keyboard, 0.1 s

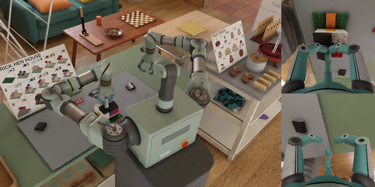R 105 1015 1398, 0 100 0, 100 0 2, 32, tips 0 -24 133, 21 13 132, -21 12 133. L -135 1016 1078, -3 100 -2, -96 -2 29, 4, tips 0 10 132, 8 -5 133, -9 -5 132. Base. Camera 1965, 4 65 76, 100 -6 0

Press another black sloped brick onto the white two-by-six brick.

L> w1 x4
